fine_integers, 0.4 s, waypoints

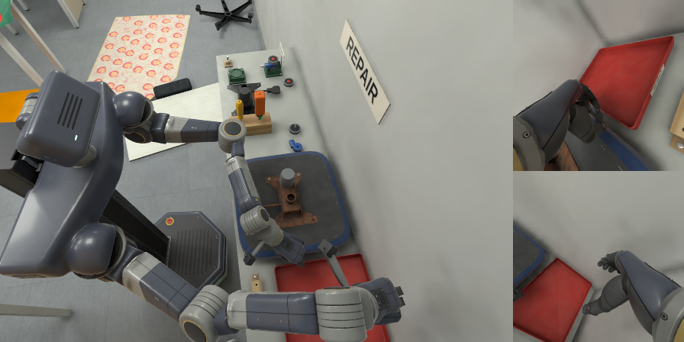R 682 -325 375, 0 0 -100, 98 21 0, 88, tips 15 -4 124, 21 99 126, 4 99 125, -12 99 122, -28 99 105. L 561 -190 89, 10 -5 -99, -87 48 -11, 1, tips 17 -34 106, 19 -56 108, 6 -44 70, -10 -41 62, -21 -39 56. Base. Camera 460 -374 1039, 0 49 -87, 100 -3 -2
68219,-32472,37515,19743,24433,-3,8806,1522,-436,12419,2102,9856,12555,404,9885,12527,-1244,9905,12164,-2825,9918,10509,56133,-18962,8936,-15603,26530,-1487,85,1733,-3419,10626,1856,-5620,10771,635,-4388,6958,-978,-4105,6166,-2097,-3947,5592,0,0,0

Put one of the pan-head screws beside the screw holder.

68234,-32490,37482,19744,24424,-18,8795,1516,-446,12415,2099,9860,12552,400,9866,12527,-1247,9924,12171,-2819,9921,10550,47301,-31814,6880,-12819,28135,-1612,26,1736,-3497,10544,1876,-5478,10703,628,-4386,6945,-992,-4111,6193,-2139,-3940,5663,1,2,0
